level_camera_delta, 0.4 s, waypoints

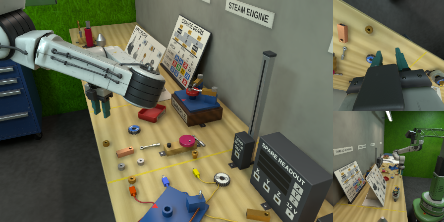R -257 583 905, 0 100 0, -86 0 51, 39. Base. Camera 683, 0 54 84, 100 0 0

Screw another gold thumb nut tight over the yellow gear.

R517528428500469500500 B500500500
